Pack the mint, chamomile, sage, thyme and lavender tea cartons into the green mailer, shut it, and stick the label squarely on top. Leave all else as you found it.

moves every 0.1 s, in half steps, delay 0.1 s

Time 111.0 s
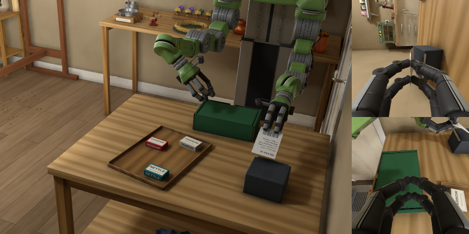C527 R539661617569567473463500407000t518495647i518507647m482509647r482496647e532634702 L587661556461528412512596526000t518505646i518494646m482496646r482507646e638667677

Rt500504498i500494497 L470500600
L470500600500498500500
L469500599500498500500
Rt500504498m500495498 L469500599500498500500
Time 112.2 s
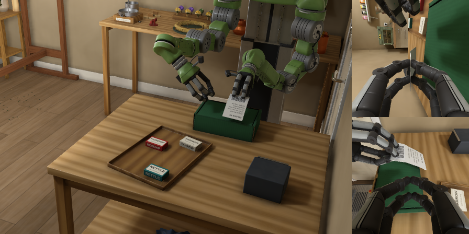C527 R539661617569567472463500407000t518494647i518506647m482509647r482496647e532634702 L567661623467531411510595529000t518505646i518494646m482496646r482507646e639684718

L481500567500498500500
L491502528
hold
Rm500496498
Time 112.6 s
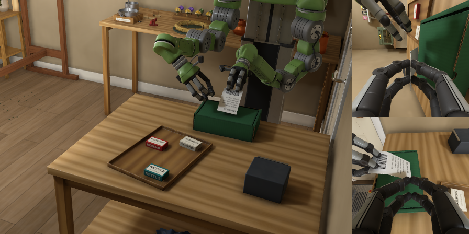C527 R539661617569567472463500407000t518494646i518506647m482509647r482496647e531634702 L564661631468531410510595529000t518505646i518494646m482496646r482507646e639684721

hold
hold
R504500502499500494500i500496498r500504498 L499516498500504500500
R507504500496500489500 L497532495502508499500
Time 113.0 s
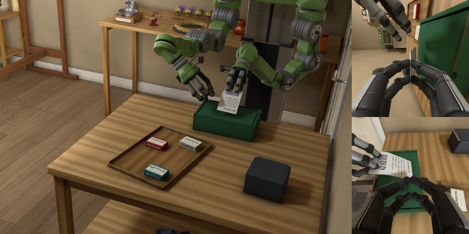C527 R539661617570566472463500407000t518494646i518506647m482509647r482496647e532634702 L564661631468531410510595529000t518505646i518494646m482496646r482507646e639684721

R518510494495502487500 L498538497508506498500t500488494i500515493m500513494r500484492
R529514490494504485500t500503499 L500532500517504493500
R533520490493504483500 L501524502526502489500
R533522490494502485500 L500516500532500488500
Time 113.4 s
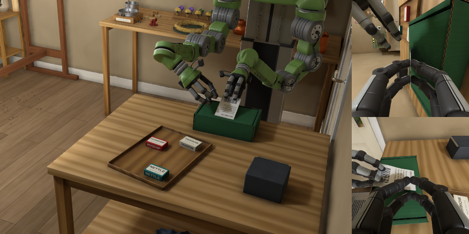C527 R543664615576557468461500408000t518494646i518506647m482509647r482496647e532638703 L563669630466540415515592537000t518505646i518494646m482495646r482507646e640685721

R532524491495502487500t500502498 L500514500532500488500
R529524490495502487500 L502512499530500487500
R522528494495502491500r500503498 L503506501518500492500
R513530499497502495500 L503498501508500498500
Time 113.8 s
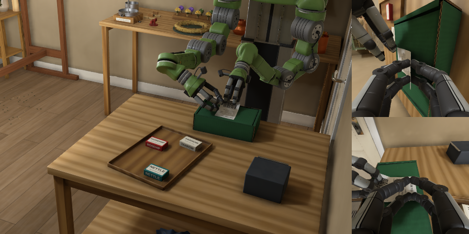C527 R550670612580548465460500408000t518493646i518506646m482509646r482496646e534647703 L563673630471561426523579556000t518505646i518494646m482495646r482507646e634677715

R510532501498500497500m500496498
R510530501498500497500 L501496502502500499500t500491496i500511495m500510496r500488494
R508526502 L499498498510500497500t500497499i500504499m500504499r500496499
R505526501m500497499 L499498494519500493500t500501500i500499500m500499500r500501500
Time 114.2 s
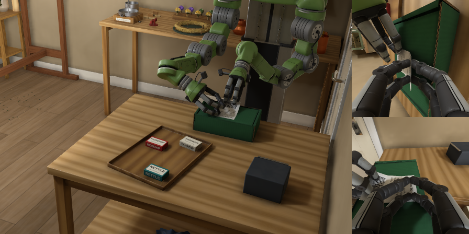C527 R551672612581545463459498409000t518493646i518506646m482509645r482496645e534650704 L563673631472564429524577559000t518506647i518494646m482495646r482507646e633676713

L498498489525500490500i500499500r500502500
L497498488525500490500t500502500i500498500m500498500r500502500
L496496489525500490500t500502500i500497500m500497500r500503500
L496498489525500490500t500507500i500494500m500494500r500507500
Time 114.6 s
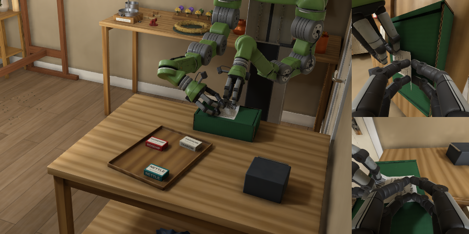C527 R551672612581545463459498409000t518493646i518506646m482508645r482496645e534649704 L563672629477577441529563572000t518507646i518492647m482493646r482508646e627667707

Rm500497499r500503499 L497498488526500492500t500514500i500489500m500488500r500514501
L497500488526500492500t500519499i500487500m500486500r500519500
L497498488525500490500t500517499r500518500
L498496492523500491500t500512499r500514500
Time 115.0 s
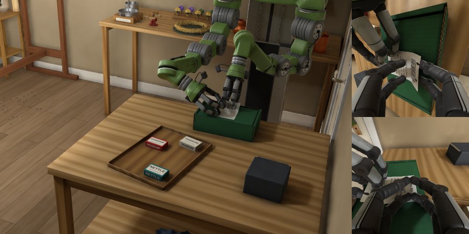C527 R551673612582545463459498409000t518493646i518506646m482508645r482495645e534649704 L562673627483588457533547582029t518524646i518480647m482480646r482524646e622656699

Rm500498500 L503494505513502495500r500509500
L507492517t500499500i500506499m500505499r500498500
L511490524t500492499i500513496m500512497r500489498
L512490525t500488497i500518493m500518494r500483495
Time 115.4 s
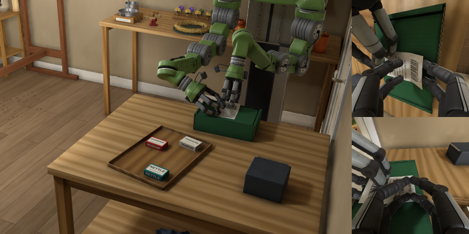C527 R551672612582544463459499409000t518493646i518506646m482506645r482493645e534649704 L563673629485591462535541584027t518526645i518483646m482482645r482521646e622653699

L511492524i500514495m500514495r500489496
Rm500499500 L510492522t500502502i500489503m500490503r500508502
Rr500507498 L510488525r500514503
Rm500499500r500508498 L510486525500498500500r500516503
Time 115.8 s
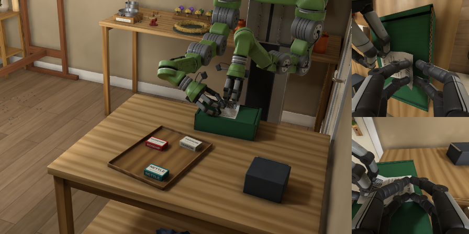C527 R551672612582544464460500409000t518493646i518506646m482506645r482489647e535649704 L564673633484591462535541584021t518521646i518484645m482484645r482515646e624654701

Rm500499500 L507490517t500502501r500515501
Rm500499500r500511497 Lr500506500
Lr500499499
Rm500498499 Lm500499500r500496499
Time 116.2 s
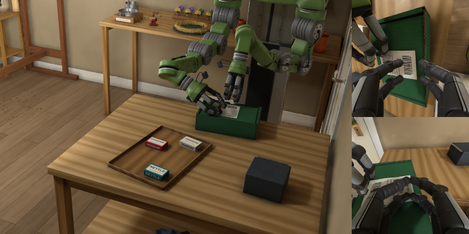C527 R552672613582544464460499409000t518493646i518506646m482506645r482491647e535649703 L565671636485591462534541584029t518523647i518478646m482478647r482527647e624654703

Rr500510497
Lr500498500
Rm500498500 L501502497
L500504493r500499500
Rr500511497
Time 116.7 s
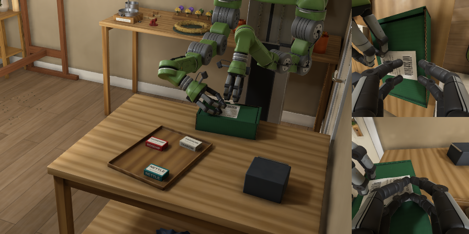C527 R551672612582544464460500409000t518493646i518506646m482505645r482491647e534649703 L565671636485591462534541585029t518523647i518478646m482477647r482523647e624654702

hold
hold
R506514503504496507500 L541478499494490510500t500503500i500496500m500496500r500503500
R514502508506492510500 L580456498489480520500t500509500i500491500m500491500r500509500
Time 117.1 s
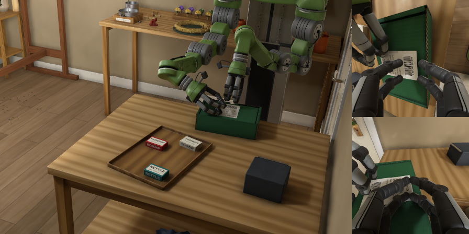C527 R551672612582544464460500408000t518493646i518506646m482505645r482491648e534649703 L566671635484591461533542585029t518523647i518478646m482477647r482523647e624654702

R519490512504490511500 L589452497488476523500t500510500i500490500m500490500r500510500
R525478516503490512500 L580460495488476523500
R531478526503496512500 L570470494488476523500
R536490535504502514500r500506497 L562478492489476520500
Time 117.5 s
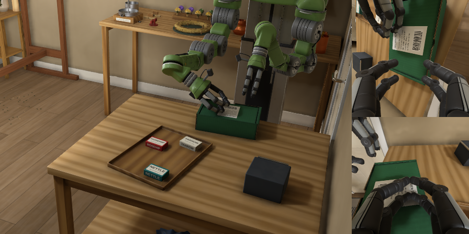C527 R555670615580552471466500406000t518493646i518506646m482507646r482495647e537646703 L583662633476583450510553584049t518533647i518468646m482468647r482532647e636658708

R538500538505502516500 L557484490489478520500
R535504533505502513500 L556486489489478520500
R525520523504502507500m500497498 L557486488487476521500
R514532513 L556484486487478521500
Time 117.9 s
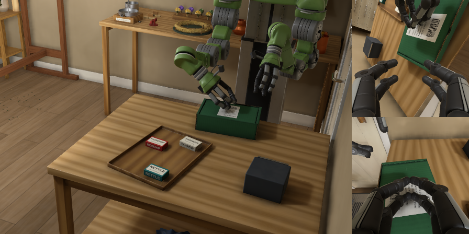C527 R563671622574561471463500407000t518493646i518506646m482507646r482495647e543652709 L596658630473574439486560579050t518533647i518467646m482467647r482533647e644664713

R506524506 L555484487489478520500
Rr500505498 L551486489489478518500
R500500504m500496499 L533494493493486511500
R502486511503500501500
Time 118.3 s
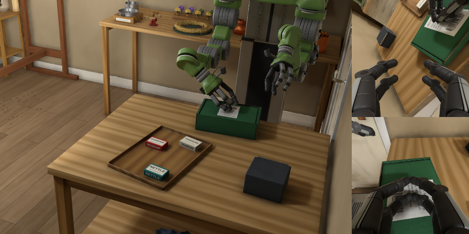C527 R564673623573561471463500407000t518493646i518506646m482509646r482496646e545655711 L608654627473564428465563569050t518533647i518467646m482467647r482533647e651670718

R507480524r500504498
R511484540r500504498
R511498542
R507512533r500504498
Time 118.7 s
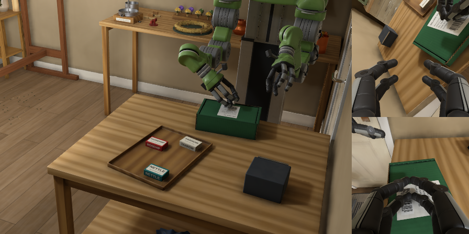C527 R565670629573562471463500407000t518493646i518506646m482509646r482496646e546656714 L607654627473564428465563569050t518533647i518467646m482467647r482533647e651670718

R506522518
R502526508
R502518503r500504498
R499510503t500502499i500497498m500497499r500503498
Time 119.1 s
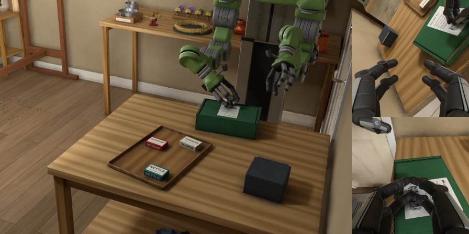C527 R566673632573561470463499407000t518493646i518506646m482509646r482496646e547660718 L607654627474564428465563569050t518533647i518467646m482467647r482533647e651670718

R491490505504502502500t500494500i500505500m500504500r500495500
R481466507505506504500t500480501i500520501m500516501r500480501
R472450512502510503500t500474501i500529501m500525501r500472501
R464452518500516504500t500477501i500525501m500522501r500475501
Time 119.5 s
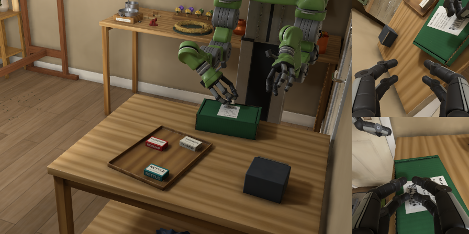C527 R563669632571563469460500408018t518481646i518515647m482516646r482487646e547657718 L607655627474564428465563569050t518533647i518467646m482467647r482533647e651670718

R453464527501524502500t500488500
R445474532500528500500t500496500i500505500m500505500
R440480532500530500500
R440482532500530500500t500501500
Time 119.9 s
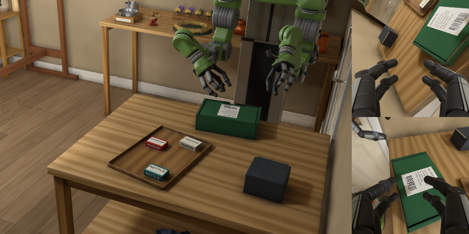C527 R551661639562564455442500419054t518465647i518535647m482534647r482466647e544657727 L607654627473564428465563569050t518533647i518467646m482467647r482533647e651670718

R440482532500530500500
R442480531500530500500i500499500
R440480532501530502500t500501500
R440480532500532500500
